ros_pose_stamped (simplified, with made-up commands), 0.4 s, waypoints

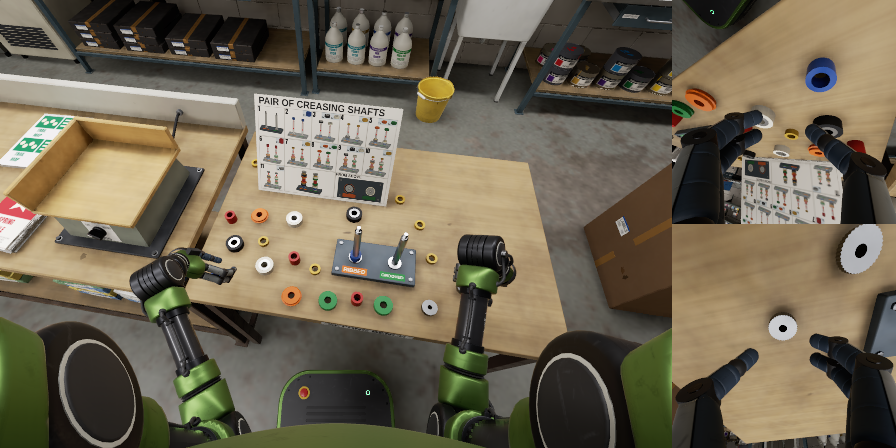R 397 -378 81, 19 -4 -98, 26 97 1, 56, tips 0 -37 145, 12 36 146, -12 36 146. L 438 318 79, 30 -44 -84, 66 74 -15, 47, tips 0 32 146, 12 -31 146, -12 -31 146. Base. Head 0 58. Camera 100 0 857, 52 0 -85, 0 -100 0
right_pose: {position: {x: 0.3975, y: -0.3778, z: 0.0812}, orientation: {x: 0.130, y: 0.987, z: -0.006, w: 0.098}}
right_gripper: {position: 0.0560}
right_thumb: {thumb_x: 0.0000, thumb_y: -0.0372, thumb_z: 0.1452}
right_index: {index_x: 0.0115, index_y: 0.0359, index_z: 0.1462}
right_middle: {middle_x: -0.0115, middle_y: 0.0359, middle_z: 0.1463}
left_pose: {position: {x: 0.4382, y: 0.3175, z: 0.0789}, orientation: {x: 0.322, y: 0.905, z: -0.164, w: 0.226}}
left_gripper: {position: 0.0468}
left_thumb: {thumb_x: 0.0000, thumb_y: 0.0324, thumb_z: 0.1457}
left_index: {index_x: 0.0115, index_y: -0.0314, index_z: 0.1464}
left_middle: {middle_x: -0.0115, middle_y: -0.0314, middle_z: 0.1463}
base: {forward: 0.0000, left: 0.0000, turn_left: 0.000}
head: {pan: -0.001, tilt: 1.019}

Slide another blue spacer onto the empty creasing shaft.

right_pose: {position: {x: 0.3978, y: -0.3774, z: 0.0812}, orientation: {x: 0.130, y: 0.987, z: -0.006, w: 0.098}}
right_gripper: {position: 0.0566}
right_thumb: {thumb_x: 0.0000, thumb_y: -0.0375, thumb_z: 0.1452}
right_index: {index_x: 0.0115, index_y: 0.0363, index_z: 0.1462}
right_middle: {middle_x: -0.0115, middle_y: 0.0372, middle_z: 0.1463}
left_pose: {position: {x: 0.4350, y: 0.3630, z: 0.0776}, orientation: {x: 0.313, y: 0.910, z: -0.156, w: 0.222}}
left_gripper: {position: 0.0472}
left_thumb: {thumb_x: 0.0000, thumb_y: 0.0322, thumb_z: 0.1457}
left_index: {index_x: 0.0115, index_y: -0.0308, index_z: 0.1464}
left_middle: {middle_x: -0.0115, middle_y: -0.0317, middle_z: 0.1463}
base: {forward: -0.0001, left: 0.0000, turn_left: 0.000}
